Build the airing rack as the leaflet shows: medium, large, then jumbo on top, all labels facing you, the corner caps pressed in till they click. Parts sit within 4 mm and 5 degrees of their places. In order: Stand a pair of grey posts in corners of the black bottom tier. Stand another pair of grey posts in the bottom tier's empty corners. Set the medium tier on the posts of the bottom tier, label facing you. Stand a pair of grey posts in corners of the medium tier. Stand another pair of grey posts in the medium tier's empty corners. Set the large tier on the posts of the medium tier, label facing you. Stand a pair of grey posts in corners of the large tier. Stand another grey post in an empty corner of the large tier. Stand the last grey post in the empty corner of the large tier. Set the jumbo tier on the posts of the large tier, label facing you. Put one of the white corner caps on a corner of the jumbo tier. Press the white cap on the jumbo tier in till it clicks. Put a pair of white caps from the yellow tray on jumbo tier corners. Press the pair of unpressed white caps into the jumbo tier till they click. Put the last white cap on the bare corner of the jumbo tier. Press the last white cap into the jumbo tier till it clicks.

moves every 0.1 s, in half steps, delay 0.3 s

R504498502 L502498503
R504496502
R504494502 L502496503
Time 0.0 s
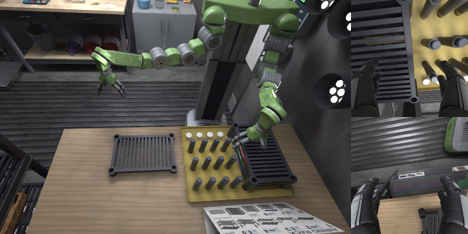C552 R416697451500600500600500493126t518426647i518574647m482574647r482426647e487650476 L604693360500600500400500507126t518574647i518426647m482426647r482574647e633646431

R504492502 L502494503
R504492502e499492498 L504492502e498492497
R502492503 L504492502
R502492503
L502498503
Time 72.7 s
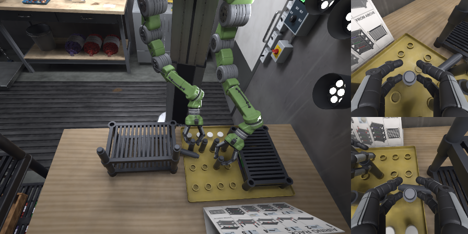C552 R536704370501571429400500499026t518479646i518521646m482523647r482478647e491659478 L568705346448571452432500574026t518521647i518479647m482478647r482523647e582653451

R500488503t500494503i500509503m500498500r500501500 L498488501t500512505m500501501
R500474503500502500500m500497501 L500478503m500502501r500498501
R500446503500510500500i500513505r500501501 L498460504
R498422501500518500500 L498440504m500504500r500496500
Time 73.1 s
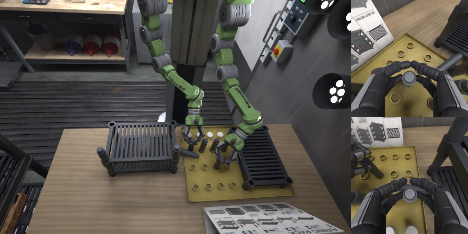C552 R536704370501571429400500499000t518490642i518506641m482522646r482480646e491659478 L568705346448571452432500573001t518510643i518494641m482479646r482521646e582653451

R497404502500524500500m500495499r500503500 L498422501m500505499r500495499
R492396503500530500500r500504499 L498412501m500505498
R478398507500534500500m500495498r500505499 L495408504r500495498
R455406510500532500500m500494498 L487412509500500500500m500506498r500494498
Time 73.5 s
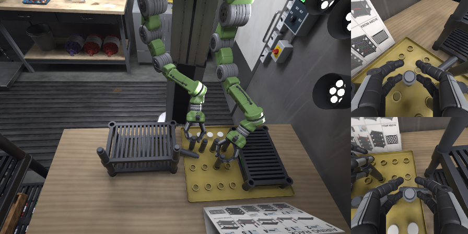C552 R535694370496571429400500505023t518481647i518519646m482522648r482477647e492657476 L568697346448571452432500573023t518520646i518481646m482477648r482522648e582651451

R432418515500528500500r500506498 L472418516m500506498e494490505
R415430520501524502500e494492499 L453430524500498500500r500494498e487492512
R407444521501520502500m500494498r500507498 L436448532m500507498
R401452521501518502500r500507498 L426462537r500493498
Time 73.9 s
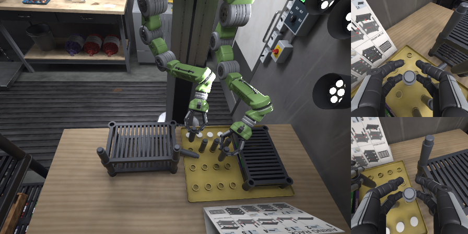C552 R531673371481571432404501527023t518480647i518520647m482522647r482477648e497651472 L567678346448571452432500573024t518520646i518480646m482478647r482522647e582646451

R398460520500516503500m500493498r500508498 L419476542500498500500
R397464521500516503500 L419484545m500508497r500492498
R395472523501518502500 L420488546500496503500
R394476521500520500500r500509497 L422488550
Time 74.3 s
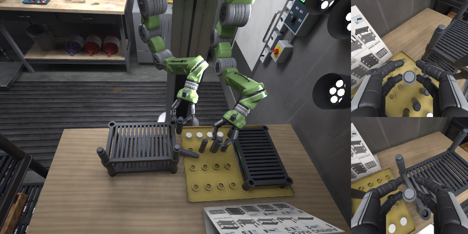C552 R512661375472571436409501541023t518480647i518520647m482522647r482478647e492650474 L555666352449571451431500572024t518520646i518480646m482478647r482522647e578645456

R394484521500522500500m500492497 L425488553500496500500m500508497r500491497
R393488519501522502500 L427490556500496500500m500509497
R393494519500524503500m500491497r500509497 L428490560500496500500
R394500518500526503500r500510497 L433488564500496500500r500491497
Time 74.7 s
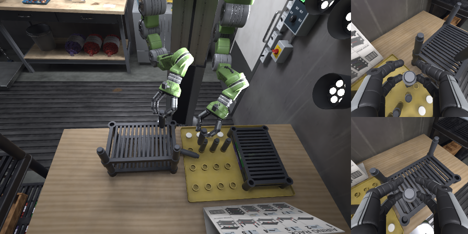C552 R489654379464571439414501552023t518480647i518520647m482522647r482478647e486650477 L538664362450570449429500570024t518520646i518480646m482478647r482522647e575646466

R394506518501528502500 L435488567501494502500m500510497r500490497
R394510518501530502500m500490497 L438490568501494502500
R394514518500530503500r500510497e485490506 L444494566500496500500e514508522
R397518516498528501500e484490502 L449498559500496500500m500511497e513508515
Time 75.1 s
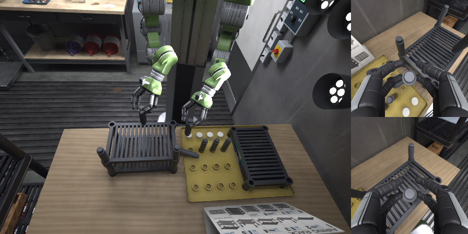C552 R466653382454571447425501566023t518480647i518520647m482522647r482479647e482650480 L523661374453571447426501567024t518520646i518480646m482478646r482522647e575646475

R402520515500528500500m500489497r500511497e484500492 L462504546501496502500r500489497e513504511
R407522516501528502500e485506486 L474508532e510502507
R429522512500522503500m500488497e488504491 L487508517500500500500m500512497e505500504
R452520508498514501500 L496506508
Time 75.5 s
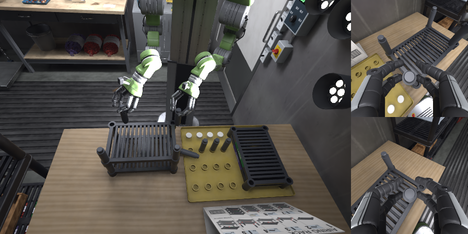C552 R443656386444571457440500580023t518480647i518520647m482522647r482479647e479649480 L510660387455571445423501564024t518520646i518480646m482478646r482522647e578646480

R475514506500508500500r500512497
R491510504m500488496 L501502504m500512497r500488496
Rm500487496 Lm500513497
Rr500513496 Lr500487496
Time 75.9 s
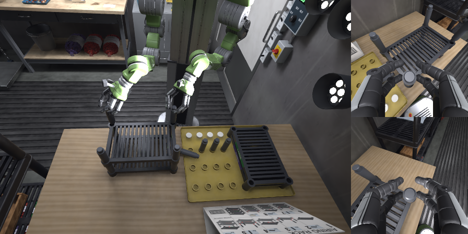C552 R427661388438571467453500588023t518480647i518520647m482522647r482479647e476650478 L506662391455571445422500563024t518520646i518480646m482479647r482522647e580647481

hold
Lm500513496
Rm500486496 Lr500487496
Rr500514495 Lm500514495r500486496
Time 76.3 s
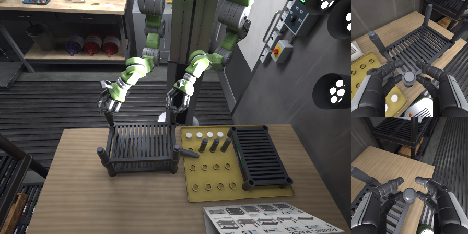C552 R426662388437571468455500589023t518480647i518520647m482522647r482479647e476650478 L506662392455571445423500563024t518520646i518480646m482479647r482522647e580647481

Rm500486495
hold
Rm500485495r500514495 Lm500514495r500485496
hold
R502498503 Lr500485495
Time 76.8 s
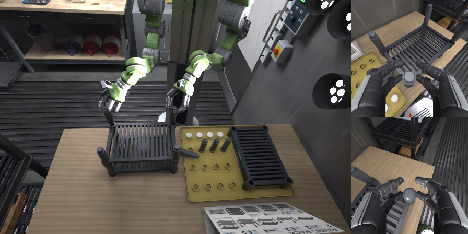C552 R426662388437571468455500589023t518480647i518520647m482522647r482479647e476650478 L506662391455571445423500563024t518520646i518480646m482479647r482522647e580647481

R504498502r500515495 L504500502r500484495
Rm500484495 Lm500515494
hold
Lr500484494
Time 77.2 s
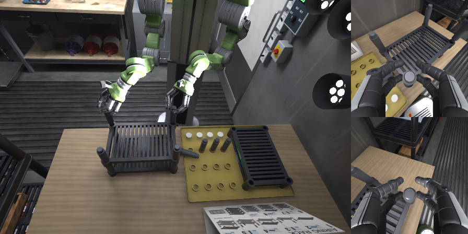C552 R426662388437571468455500589023t518480647i518520647m482521647r482479647e476650478 L506662391455571445423500563024t518520646i518480646m482479647r482522647e580647481

Rm500484494
R500504503r500516494 L501502502r500483494
R498510504m500483494 L501510502
R498516504 L502516503m500516494
